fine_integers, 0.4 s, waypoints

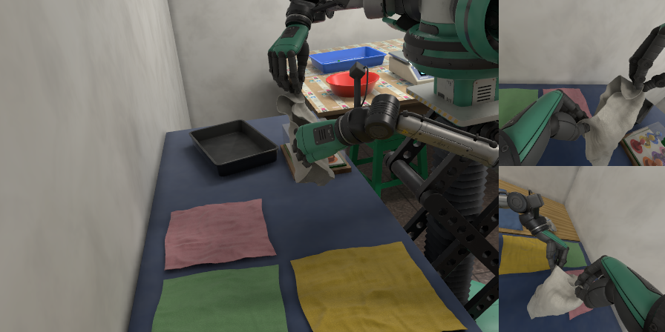R 409 44 331, -2 11 -99, 66 74 7, 0, tips 16 42 123, 22 56 126, 4 53 125, -13 49 122, -27 51 109. L 412 136 225, -3 -79 -61, -100 4 0, 0, tips 15 -37 126, 21 -51 126, 4 -49 126, -13 -47 122, -28 -49 109. Base. Camera 588 973 608, -5 -90 -44, -99 11 -11
40935,4403,33091,-10951,-28836,-1437,0,1560,4210,12305,2167,5553,12568,410,5326,12502,-1268,4907,12174,-2746,5085,10944,41166,13606,22547,16422,-17020,8024,0,1487,-3739,12559,2117,-5055,12572,427,-4887,12634,-1251,-4745,12194,-2793,-4927,10874,0,0,0

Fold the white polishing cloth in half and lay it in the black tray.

41816,3075,32397,-14411,-27039,-1879,0,1599,4804,12093,2101,4966,12366,426,5119,12401,-1268,4901,12174,-2737,5082,10945,41999,14017,24016,16798,-17435,7638,0,1563,-5152,12129,2036,-4307,12255,461,-4426,12395,-1251,-4737,12195,-2783,-4923,10875,1,14,1
